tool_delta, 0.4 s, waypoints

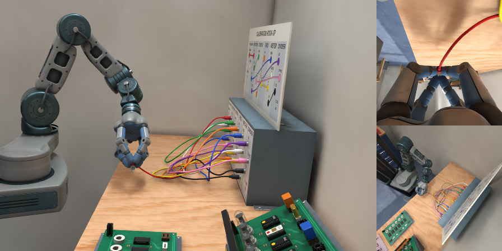R -138 349 987, 16 66 -74, 79 -54 -30, 8, tips 0 -18 156, 18 0 157, 0 9 152, -9 0 152. Base. Camera 447, 1 23 97, 100 -6 0

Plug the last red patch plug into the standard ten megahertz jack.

R528460402494508490492t500517490i472500482m500483488r517500488 B500500499
